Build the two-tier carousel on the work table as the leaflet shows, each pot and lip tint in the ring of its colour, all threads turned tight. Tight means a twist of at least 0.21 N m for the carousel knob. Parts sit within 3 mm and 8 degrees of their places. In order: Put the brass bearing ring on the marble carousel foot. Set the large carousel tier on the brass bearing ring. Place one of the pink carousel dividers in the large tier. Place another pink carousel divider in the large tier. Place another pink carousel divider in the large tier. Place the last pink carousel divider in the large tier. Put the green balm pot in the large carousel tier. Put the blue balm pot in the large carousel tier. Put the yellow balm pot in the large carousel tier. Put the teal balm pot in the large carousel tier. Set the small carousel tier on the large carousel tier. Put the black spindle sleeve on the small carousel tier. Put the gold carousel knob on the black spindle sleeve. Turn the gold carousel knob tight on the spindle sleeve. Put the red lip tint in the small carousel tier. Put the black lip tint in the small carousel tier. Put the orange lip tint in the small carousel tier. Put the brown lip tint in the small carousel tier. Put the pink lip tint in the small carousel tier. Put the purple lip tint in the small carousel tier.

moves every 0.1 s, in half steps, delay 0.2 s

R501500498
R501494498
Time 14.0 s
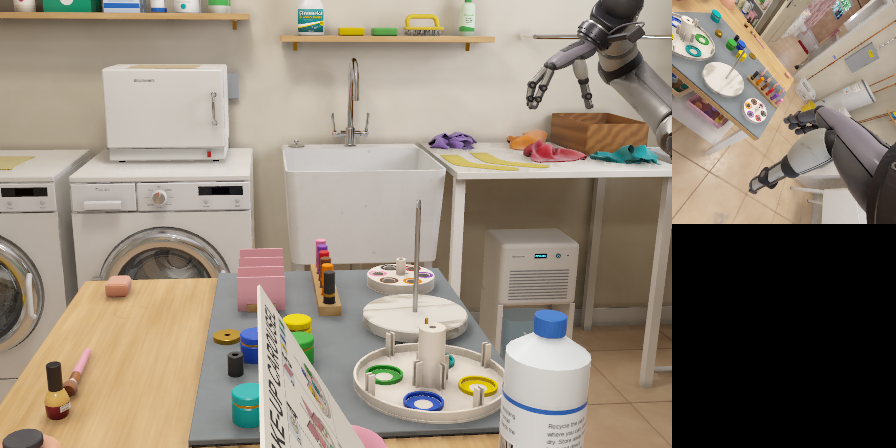C515 R601536590500600500400500500081t513490603i518589604m503590605r489590602e650522655

R501482498e500482500
R501462498e500462500
R501444496e500446500
R501432496e501438498
R499430496e501436496
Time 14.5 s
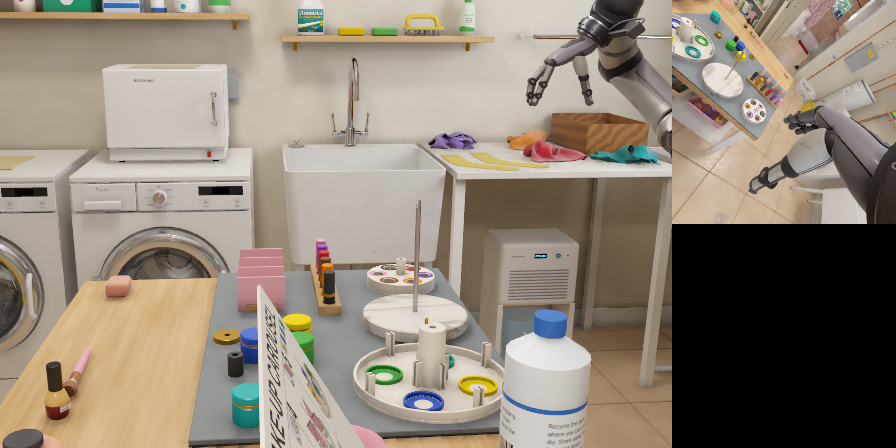C515 R601531591500600500400500500081t513490603i518589604m503590605r489590602e650518655

R499436498e501440498
R499440498e500442500
R501448498e499446502
R501460498e501456504
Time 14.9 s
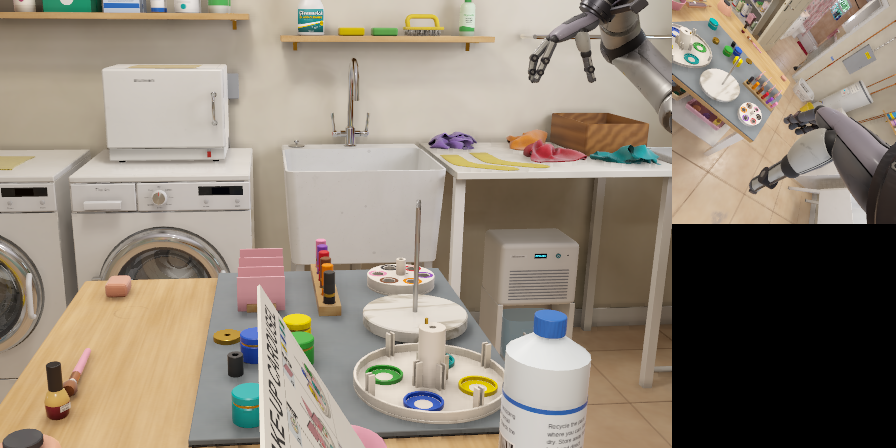C515 R601522590500600500400500500081t513490603i518589604m503590605r489590602e650508655

hold
hold
hold
hold
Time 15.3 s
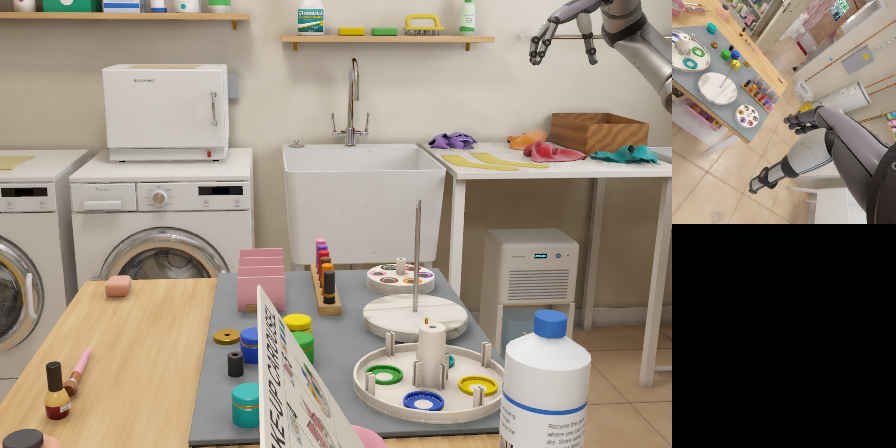C515 R601516590500600500400500500081t513490603i518589604m503590605r489590602e650502655

hold
R488498497498502499500
R459502498494506498500
R412510501489512495500
R357526510487520494500
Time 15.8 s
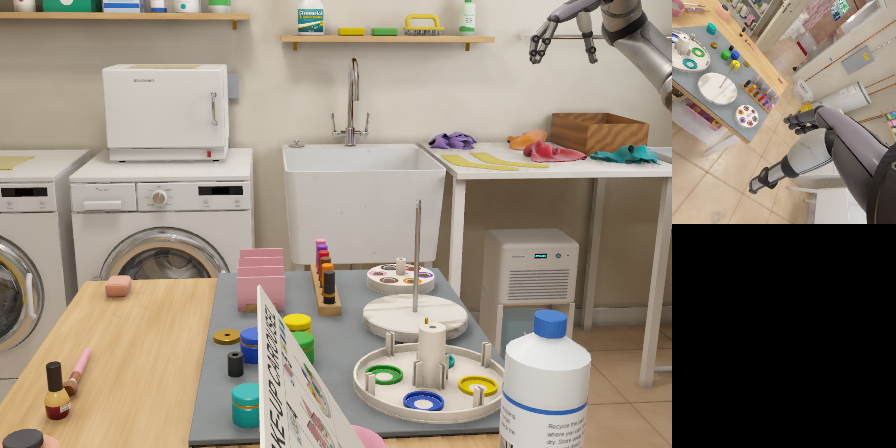C515 R599516590501600499400501501081t513490603i518589604m503590605r489590602e650502655

R311550528487528494500
R283578551492534498500
R278604575499538502500
R298618593509536505500
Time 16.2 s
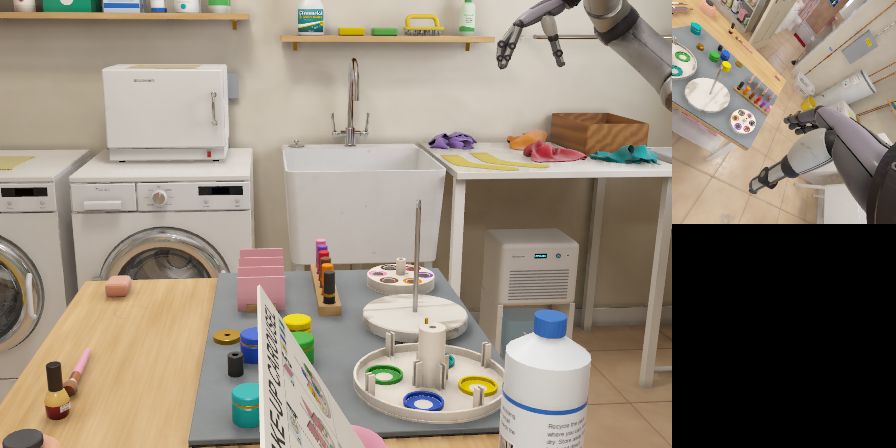C515 R578520592504600492401505511081t513490603i518589604m503590605r489590602e640502650

R334614595515530506500
R383594580517522505500
R430560554513514504500
R467530528
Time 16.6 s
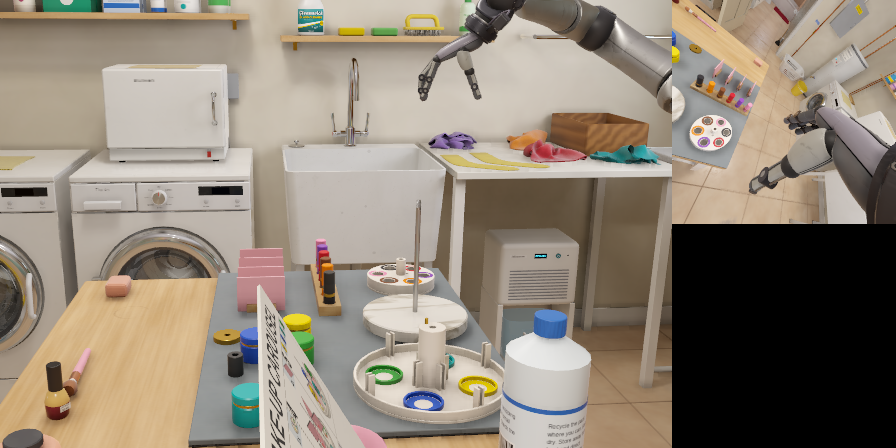C515 R547538606502600495404503529081t513490603i518589604m503590605r489590602e629505645

hold
hold
hold
hold
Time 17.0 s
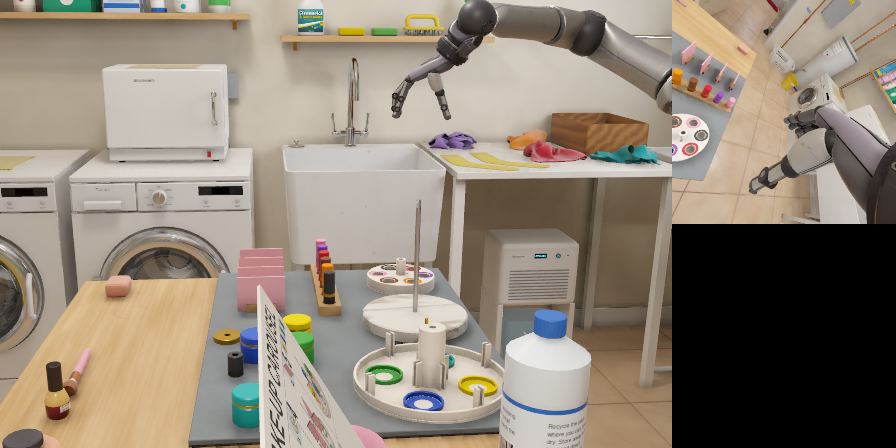C515 R541544612501600500406501534081t513490603i518589604m503590605r489590602e627506644

hold
hold
R503498497
R504496495
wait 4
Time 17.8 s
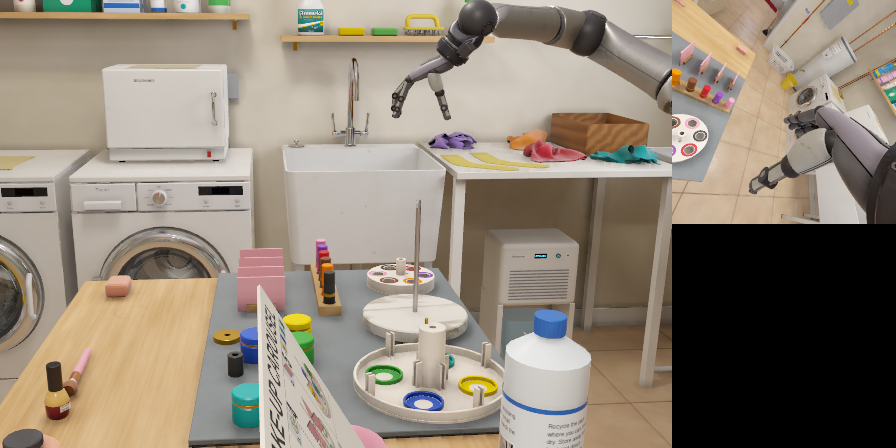C515 R541544611500600500406501534081t513490603i518589604m503590605r489590602e628506644

E499500
E484502
E456506
E422510
E393514
E378515
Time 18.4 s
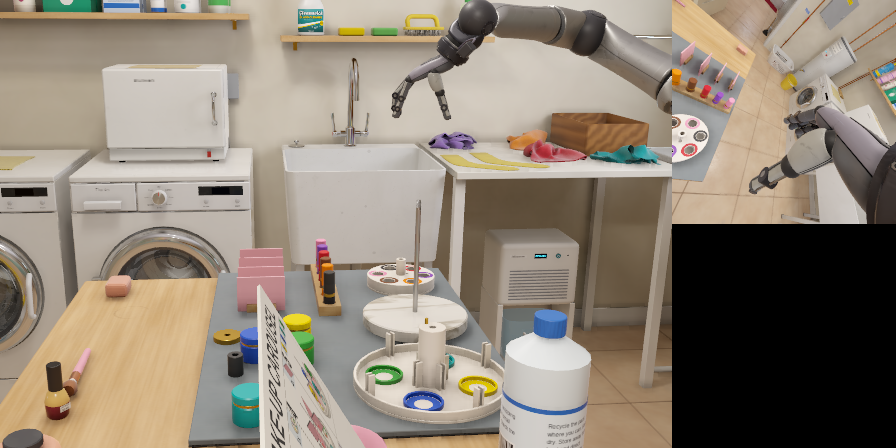C515 R541544611500600500406501534081t513490603i518589604m503590605r489590602e628506644

E380515
E399513
E432509
hold
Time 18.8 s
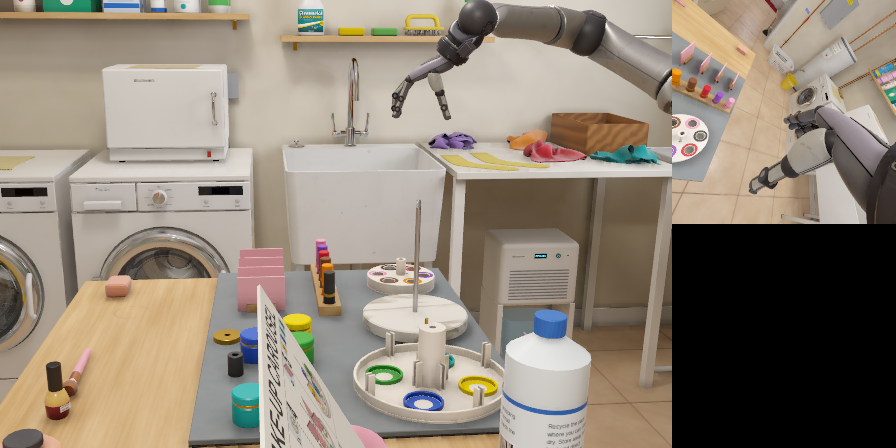C515 R541544612500600500406501534081t513490603i518589604m503590605r489590602e628506644

hold
hold
hold
hold
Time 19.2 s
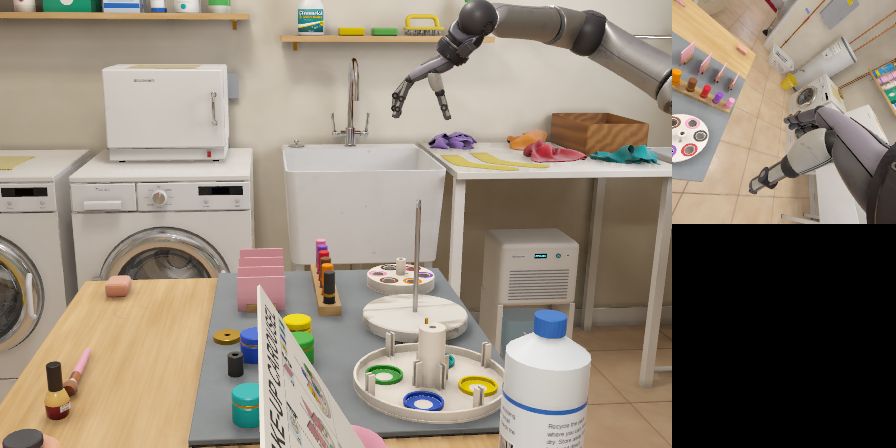C515 R541544611500600500406501534081t513490603i518589604m503590605r489590602e628506644

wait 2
B503499504
B510495515
B519491529
B528488542
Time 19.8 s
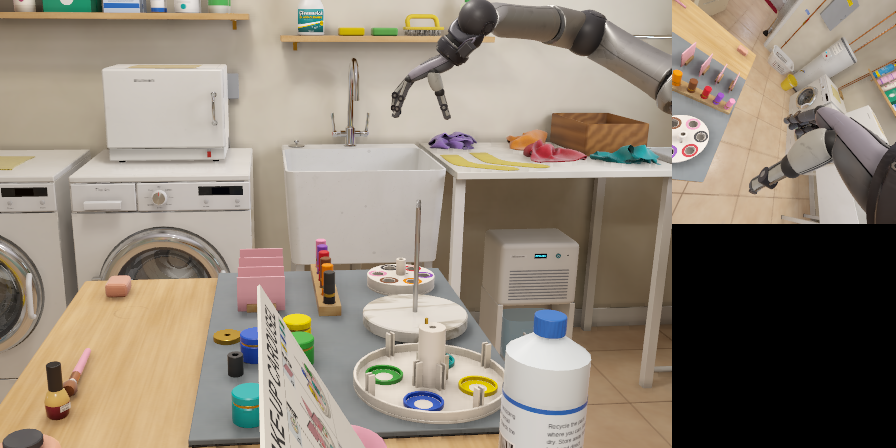C515 R539543609500600500405500532081t513490603i518589604m503590605r489590602e624506643

B536485552
B543482562
B548481569
B551480574
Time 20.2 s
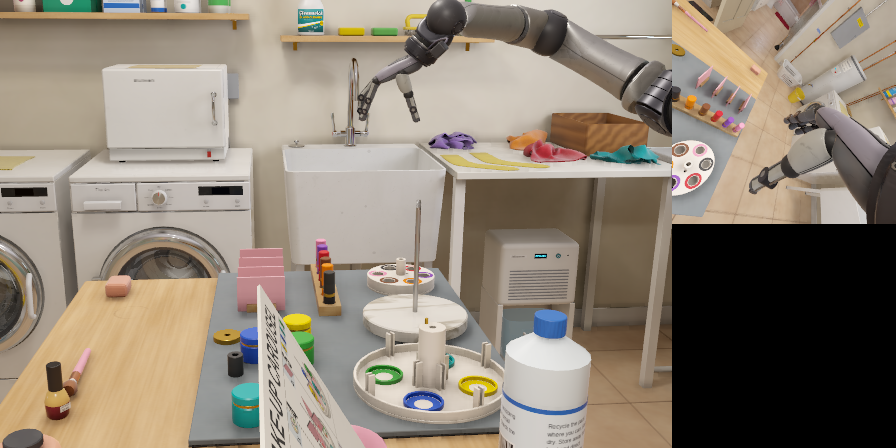C515 R514543589500600500401500515081t513490603i518589604m503590605r489590602e597506639

B552480576
B552480576
B549481572
B545482566
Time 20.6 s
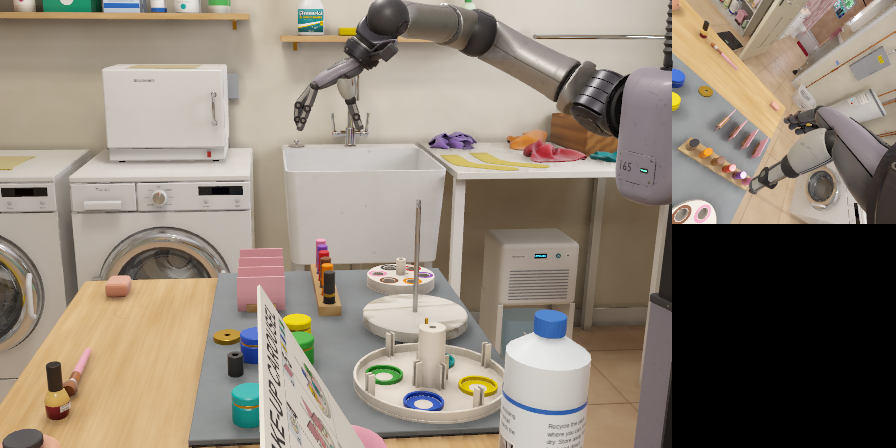C515 R489544557501600500400501492081t513490603i518589604m503590605r489590602e559506624

B540484558
R508496500500500502500 B533487549
B524490537
B515493523
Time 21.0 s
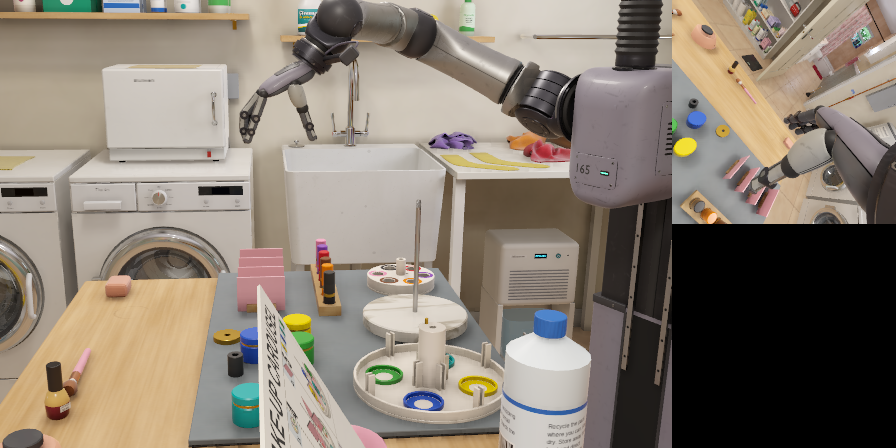C515 R476544532501600500403501477081t513490603i518589604m503590605r489590602e532506606

hold
hold
hold
hold
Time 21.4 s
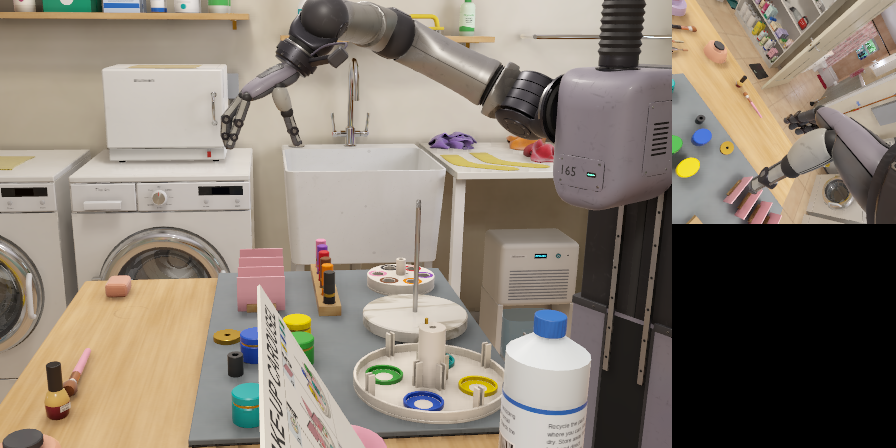C515 R474544526500600500404500473081t513490603i518589604m503590605r489590602e526506602

hold
hold
Ri499500500m500494500r500499500
Ri497500500m500472495r500483501
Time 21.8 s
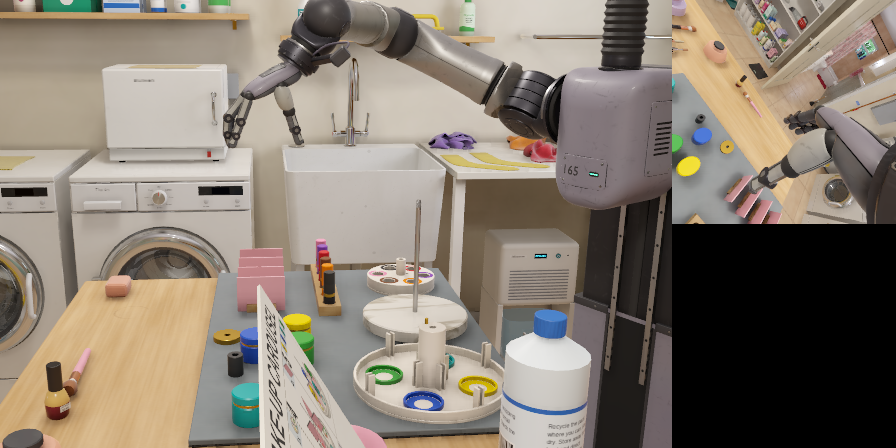C515 R474544526500600500404500473081t513490603i518589604m503590605r489590602e526506602

Ri496500500m501453477r501456489
Ri496500500m502456463r502447464
Rm502475466r502463455
Rr501486465
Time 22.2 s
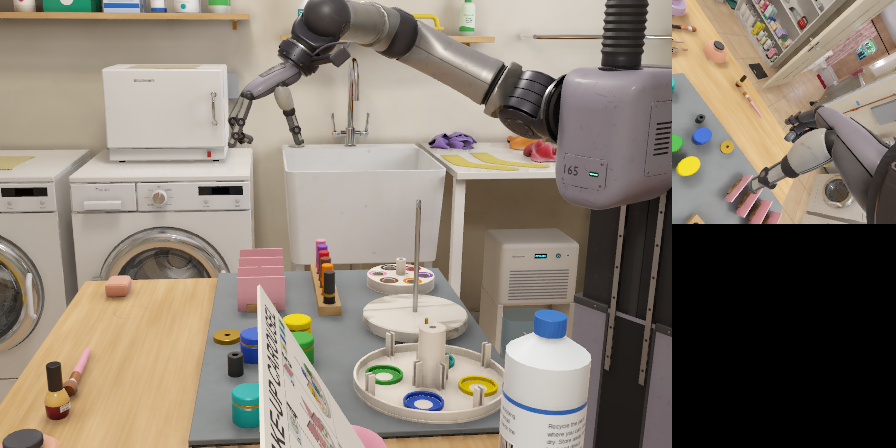C515 R474544526500600500404500473063t513490603i513589604m505540578r491539581e526506602

Rm500498493
Rm500499495r500500495
R502500498t500504501i500496501
R498512498498496500500t500509500i500490497
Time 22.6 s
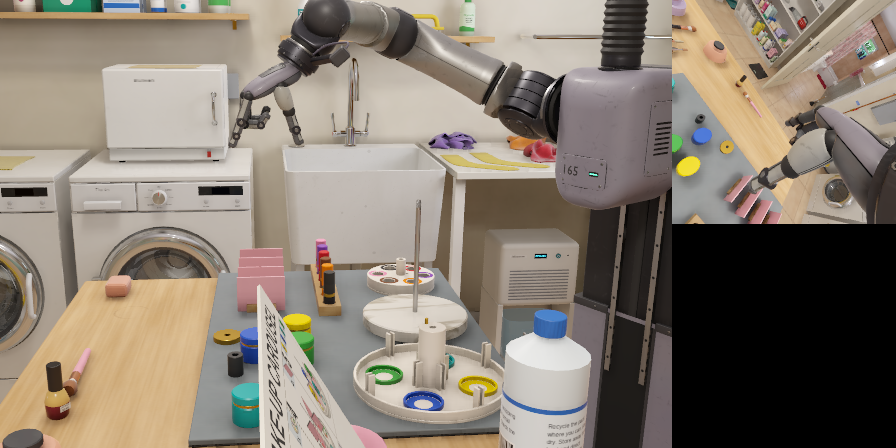C515 R474544526500600500404500473060t513489603i513588604m505537565r491534557e526506602

R494530497496490500500t500511496i500488492
R486558496494482497500t500513490i500490489
R480582496492476497500t500514496i500493500m500500499r500500499
R475608493490470497500t500500498i500502499m500501500
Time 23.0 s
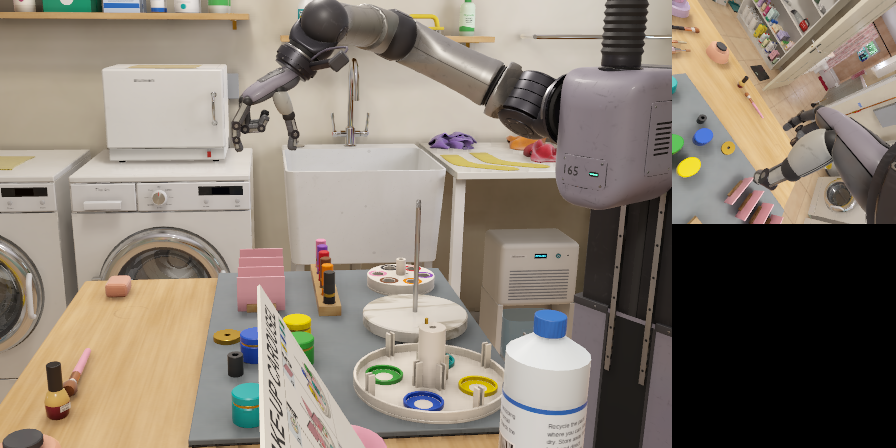C515 R473548525501600498405500469041t513502600i513573598m505536562r491534556e526508603

R473624493488466497500t500501497i500500498e480562514
R471634492487464494500t500509497i501489495m500500499r500500499e479572509
R471638492487464494500t500499497i500500496m500499500r500500501e480574502
R471640492487466494500t500504500i500495499r501500500e481574492
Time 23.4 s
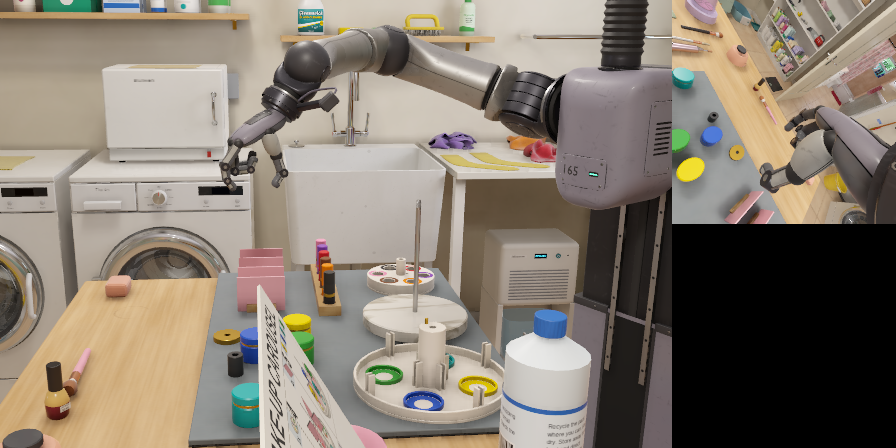C515 R468566524504600493412500453033t513508596i513570596m505537562r491534555e523517605

R471640490489466495500t501511498i501490497m500500498r500500498e481576477
R471640490489466493500t500497498i500504500m500500501r500500501e482584468
R471638492491466493500m500500501r500500501e485592462
R471632492491468493500
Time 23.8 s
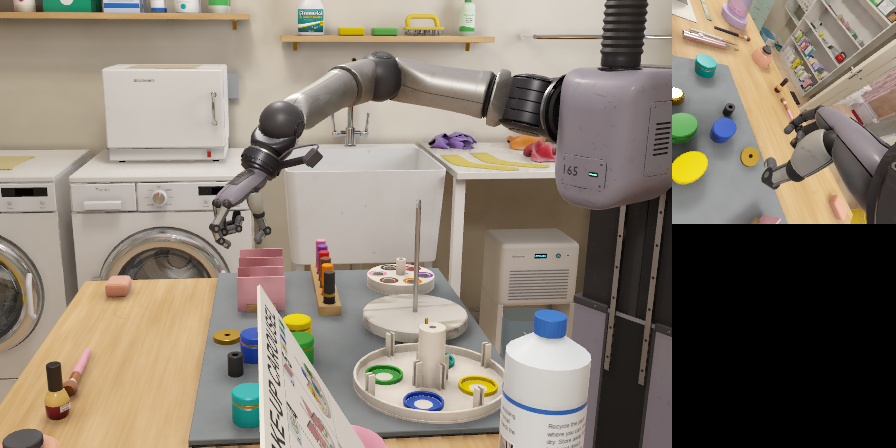C515 R464589522510599488423501437021t513516595i514562594m505536561r492534554e520529602

R475622493493472495500
R482602496494480497500
R490578497496486500500
R498548500
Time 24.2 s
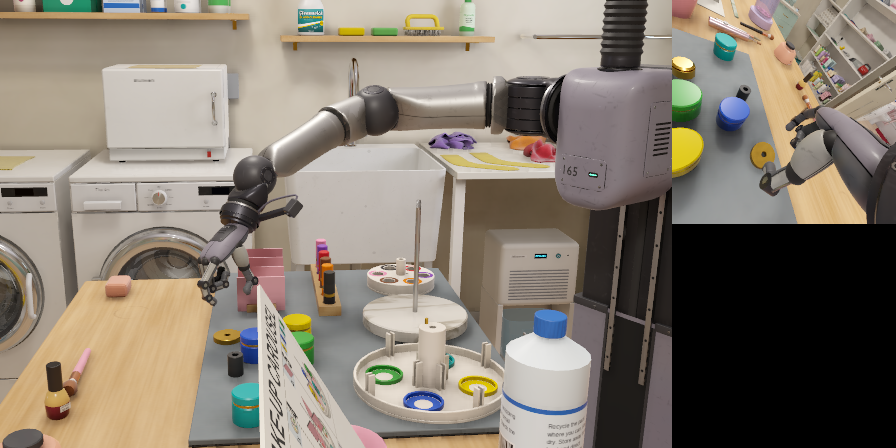C515 R459609521517598486434501425036t513506594i513573595m505536563r492534556e518543594

hold
hold
hold
hold
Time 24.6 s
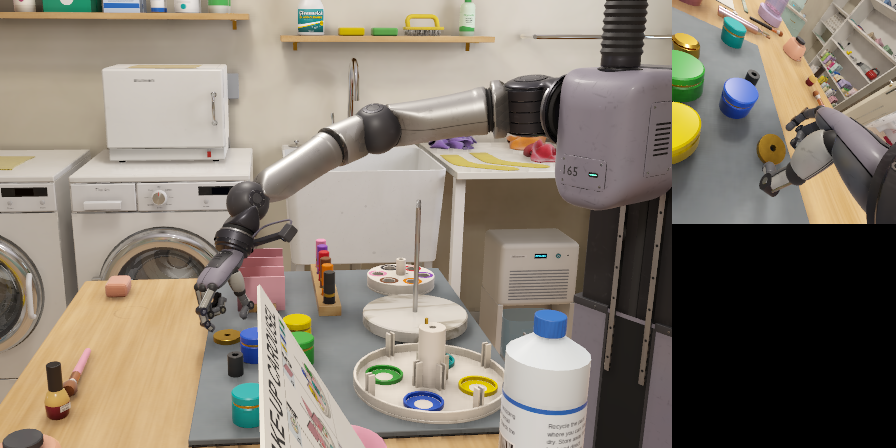C515 R459615521517598486436500423036t513506594i513573595m505536563r492534556e519548591

hold
R502502498
R502506498
R502510496
R502512496
R502514496
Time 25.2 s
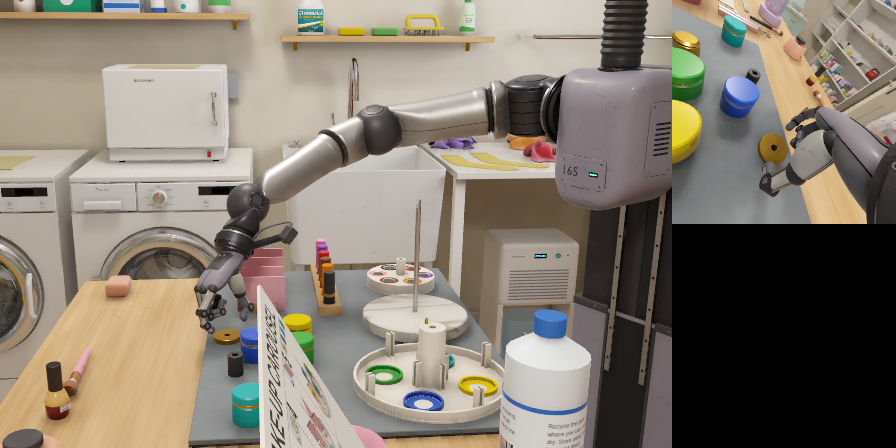C515 R459616521517598486436500423036t513506594i513573595m505536563r492534556e519549591

R502514496
R502514498
R502512498
R502512500
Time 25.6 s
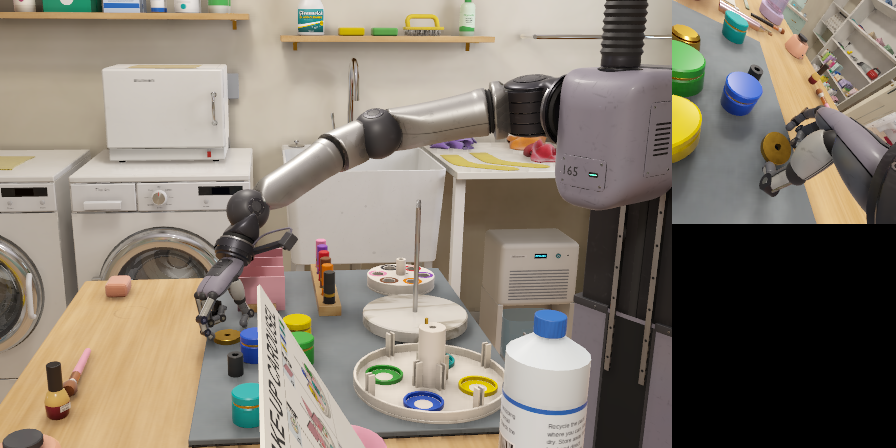C515 R459619520517598486436500423036t513506594i513573595m505536563r492534556e519550589

R502514500
R502514500
R502512498
R504498499
